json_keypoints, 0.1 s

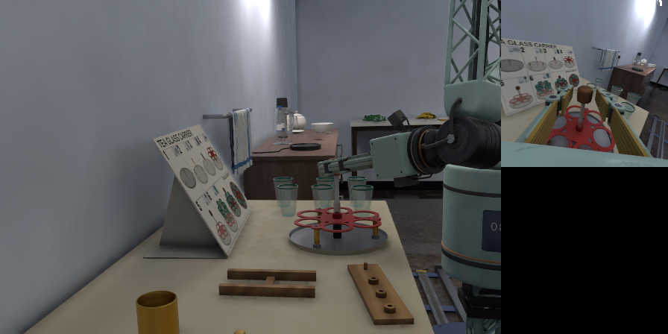R 431 -445 177, -69 -69 -23, -71 71 0, 60. Camera 1535 -396 358, -96 -22 -16, -22 97 -4
{"arm": {"points": [513.0, -362.5, 204.7, 458.8, -473.4, 177.0, 402.2, -417.1, 177.3]}}

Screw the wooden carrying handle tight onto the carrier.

{"arm": {"points": [507.7, -367.6, 225.1, 456.8, -473.0, 178.5, 402.4, -418.8, 178.7]}}
